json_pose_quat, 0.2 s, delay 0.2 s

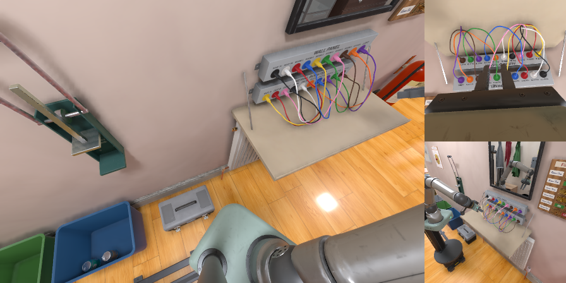R 647 -67 1135, 35 57 -74, -85 52 0, 21. Camera -12 190 1476, 42 31 -85, 59 -81 0
{"arm": {"position": [0.647, -0.067, 1.135], "rotation": [0.314, -0.457, 0.814, 0.175], "gripper": 0.021}}

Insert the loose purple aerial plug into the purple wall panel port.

{"done": true}
